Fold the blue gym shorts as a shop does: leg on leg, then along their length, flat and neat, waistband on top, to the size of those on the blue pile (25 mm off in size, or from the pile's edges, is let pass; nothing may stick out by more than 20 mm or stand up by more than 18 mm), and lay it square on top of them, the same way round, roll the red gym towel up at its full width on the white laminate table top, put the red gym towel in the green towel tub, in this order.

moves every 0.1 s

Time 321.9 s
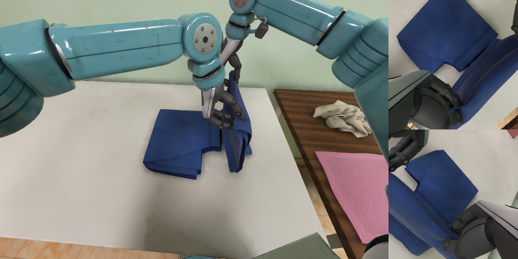C548 R534567367550586505414550507002t518540623i522557625m503557625e580525317 L531567323585552493552414496002t512462624i524447624m505443626e442519285 E484548

R496506500 L496505500
R494507500 L495507500
R493508500 L493507500
R491508501e496500500 L491507500501500499500
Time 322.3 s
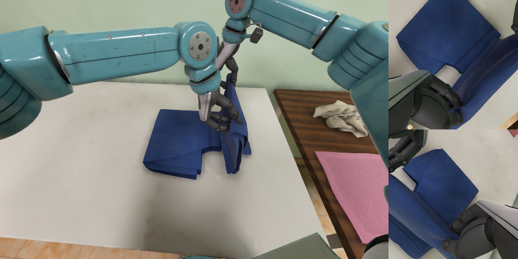C548 R532569367550586505414550507002t518540623i522557625m503557625e579527318 L528570323585552493552414497002t512462624i524447624m505443626e440521285 E484548

R490508501 L490506501
R490506501 L490506501
R490505501 L491504501e492509501
R491505501 L491503500e492510501
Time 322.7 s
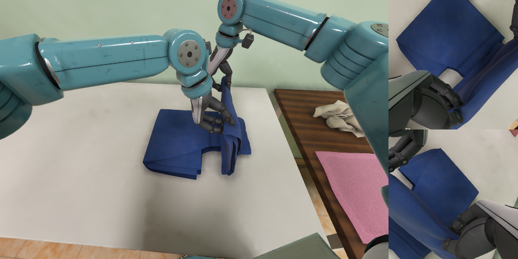C548 R528572367550586505414550507002t518540623i522557625m503557625e575527318 L524572323586551494551414496002t512462624i524447624m505443626e436523285 E484548

R493504501 L493502500
R495502500 L495501500
hold
hold
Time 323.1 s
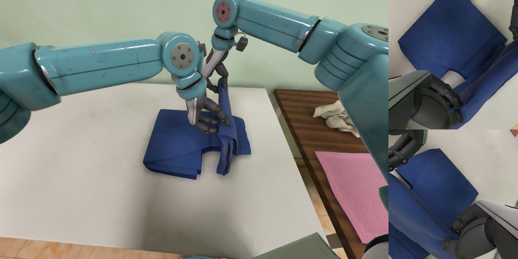C548 R526574367550586505414550507002t518540623i522557625m503557625e574527319 L522573323586551494551414496002t512462624i524447624m505443626e434525285 E484548

hold
hold
hold
B502505500
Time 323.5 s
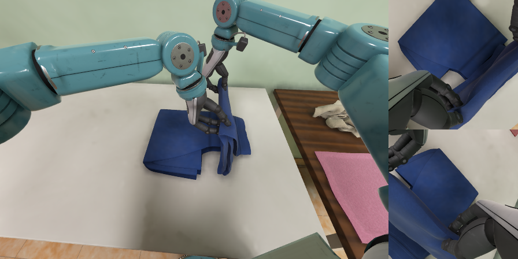C548 R526574367550586505414550507002t518540623i522557625m503557625e574527319 L522573323586551494551414496002t512462624i524447624m505443626e434525285 E484548

B506516500
B511530500
L496500501 B513538500
B512536501
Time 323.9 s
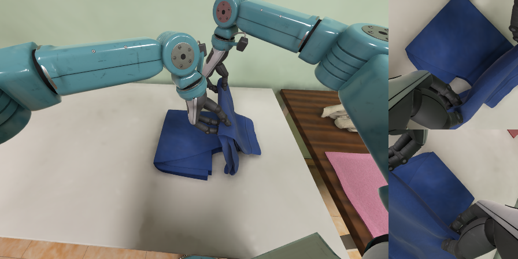C548 R526574367550586505414550507002t518540623i522557625m503557625e574527319 L522573323586551494551414496002t512462624i524447624m505443626e434525285 E484548

B508524501
Rm501489495
hold
hold
